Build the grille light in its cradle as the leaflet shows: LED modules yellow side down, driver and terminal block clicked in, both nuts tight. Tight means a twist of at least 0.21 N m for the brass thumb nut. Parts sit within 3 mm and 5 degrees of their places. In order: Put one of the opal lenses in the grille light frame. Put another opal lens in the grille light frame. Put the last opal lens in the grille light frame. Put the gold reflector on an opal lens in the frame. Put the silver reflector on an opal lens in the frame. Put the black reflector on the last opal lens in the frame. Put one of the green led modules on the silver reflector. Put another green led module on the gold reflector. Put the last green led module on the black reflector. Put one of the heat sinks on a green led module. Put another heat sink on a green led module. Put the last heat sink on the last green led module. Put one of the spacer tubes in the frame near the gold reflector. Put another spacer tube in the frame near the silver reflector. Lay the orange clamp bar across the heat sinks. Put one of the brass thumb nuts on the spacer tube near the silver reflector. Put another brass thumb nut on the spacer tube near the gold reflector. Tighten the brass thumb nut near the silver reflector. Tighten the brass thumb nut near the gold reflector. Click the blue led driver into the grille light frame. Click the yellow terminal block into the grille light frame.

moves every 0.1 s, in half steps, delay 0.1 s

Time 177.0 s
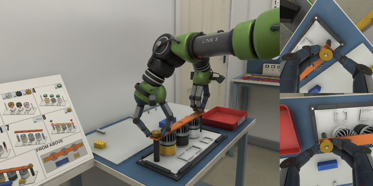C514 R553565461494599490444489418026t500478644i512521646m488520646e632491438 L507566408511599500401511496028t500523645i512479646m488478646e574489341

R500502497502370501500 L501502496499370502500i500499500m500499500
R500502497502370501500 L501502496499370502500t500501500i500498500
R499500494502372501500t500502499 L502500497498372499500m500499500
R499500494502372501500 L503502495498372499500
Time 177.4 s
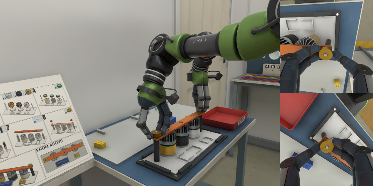C514 R553565461503599489520488403025t500478644i512521646m488520646e640490438 L507566408506599509433511426029t500523645i512478646m488477646e568490347

R499500494500376503500t500501500 L503500495500376497500
R499502494500382503500 L503502495500382497500
R498500496500414503500 L503502495500414497500
R500500497500454503500 L501502496498454499500
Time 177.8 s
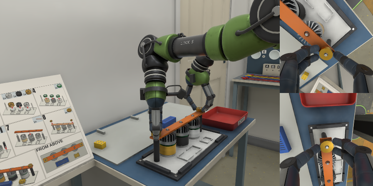C514 R553565460510599494582488444025t500478644i512521646m488520646e647490436 L508566408499599511503511401030t500524645i512477646m488477646e564491353

hold
hold
Rt500499500
hold
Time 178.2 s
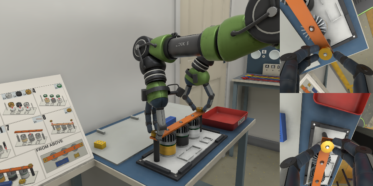C514 R552565461509599496592490461024t500479643i512521646m488520646e648490435 L508566408498599510523510403030t500524645i512477646m488477646e563491354

hold
R501502496t500501500
R502504494
hold
Rt500501500
hold
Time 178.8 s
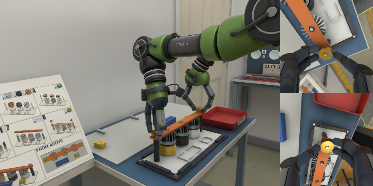C514 R553565460509599496592490461025t500479644i512521646m488520646e648490435 L508566408498600510523510403030t500524645i512477646m488477646e563491354

hold
Rt500496502m500500501 Lt500496500i500504500m500505500
Rt500506499i500494499m500494499
R501502496t500516495i500486496m500487496 Li500504500
Rt500525488i500480492m500480492 Lt500499500i500501500m500501500
Rt500524489i500481493 Lt500491497i500507498m500508497
